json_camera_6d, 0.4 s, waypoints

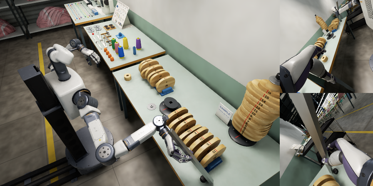R 238 300 813, 90 36 -24, -43 67 -60, 16, tips 12 30 126, 21 61 127, 3 62 127, -10 40 62, -21 39 56. L -411 -264 1478, 35 78 51, -80 -4 60, 96, tips 15 12 123, 21 -106 124, 4 -106 125, -13 -107 122, -28 -104 102. Base. Camera 998, -6 -72 -69
{"right": {"position": [0.238, 0.300, 0.813], "rotation": [0.055, -0.647, -0.760, -0.432, 0.671, -0.603], "gripper": 0.016, "thumb": [0.012, 0.030, 0.126], "index": [0.021, 0.061, 0.127], "middle": [0.003, 0.062, 0.127], "ring": [-0.010, 0.040, 0.062], "little": [-0.021, 0.039, 0.056]}, "left": {"position": [-0.411, -0.264, 1.478], "rotation": [-0.489, 0.621, -0.612, -0.799, -0.038, 0.600], "gripper": 0.096, "thumb": [0.015, 0.012, 0.123], "index": [0.021, -0.106, 0.124], "middle": [0.004, -0.106, 0.125], "ring": [-0.013, -0.107, 0.122], "little": [-0.028, -0.104, 0.102]}, "base": [0.000, 0.000, 0.000]}

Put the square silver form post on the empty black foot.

{"right": {"position": [0.202, 0.290, 0.826], "rotation": [0.054, -0.645, -0.763, -0.452, 0.665, -0.594], "gripper": 0.001, "thumb": [0.015, 0.040, 0.125], "index": [0.021, 0.054, 0.126], "middle": [0.004, 0.059, 0.126], "ring": [-0.010, 0.040, 0.062], "little": [-0.020, 0.039, 0.057]}, "left": {"position": [-0.412, -0.264, 1.478], "rotation": [-0.489, 0.621, -0.612, -0.799, -0.037, 0.601], "gripper": 0.096, "thumb": [0.015, 0.012, 0.123], "index": [0.021, -0.106, 0.124], "middle": [0.004, -0.106, 0.125], "ring": [-0.013, -0.107, 0.122], "little": [-0.028, -0.104, 0.102]}, "base": [0.000, 0.000, 0.000]}
